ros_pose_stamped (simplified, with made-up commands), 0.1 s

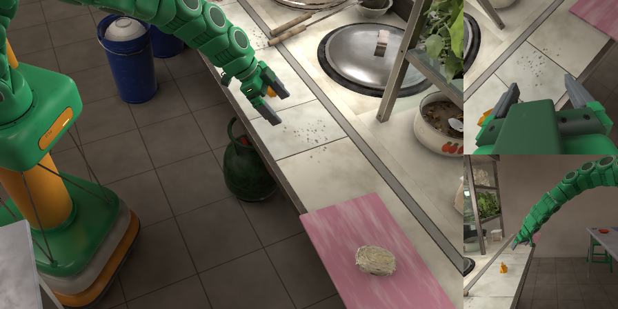R 765 244 897, 66 6 -75, 9 -100 0, 94. Camera 969 -600 1713, -24 60 -76, 93 37 0
pose: {position: {x: 0.7650, y: 0.2440, z: 0.8967}, orientation: {x: -0.935, y: -0.044, z: -0.352, w: 0.014}}
gripper: {position: 0.0940}

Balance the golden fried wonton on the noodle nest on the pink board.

pose: {position: {x: 0.7322, y: 0.2848, z: 0.8935}, orientation: {x: -0.936, y: -0.048, z: -0.348, w: 0.011}}
